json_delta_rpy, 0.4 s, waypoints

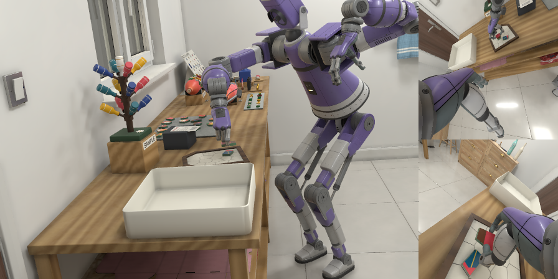R 590 151 64, -6 -8 -99, 52 85 -10, 20, tips 17 22 107, 17 69 108, 6 45 63, -10 42 56. L 232 413 285, -27 19 -94, -94 16 30, 96, tips 15 12 123, 21 -106 124, 4 -106 125, -12 -107 122. Base. Camera 1460 1576 560, -47 -84 -27, -85 51 -11

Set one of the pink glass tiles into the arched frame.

{"right": {"position": {"x": 9.2, "y": 48.9, "z": -28.9}, "rotation": {"roll": 0.1, "pitch": -0.2, "yaw": -2.3}, "grip": 0.04, "thumb": {"thumb_x": 0.3, "thumb_y": 8.3, "thumb_z": -3.0}, "index": {"index_x": 1.8, "index_y": -10.8, "index_z": -4.3}, "middle": {"middle_x": 0.0, "middle_y": 0.0, "middle_z": -0.1}, "ring": {"ring_x": 0.0, "ring_y": 0.0, "ring_z": -0.1}}, "left": {"position": {"x": 0.1, "y": -0.4, "z": 0.1}, "rotation": {"roll": -0.1, "pitch": 0.0, "yaw": 0.0}}, "base": {"forward": 0.0, "left": -0.1, "turn_left": 0.0}}
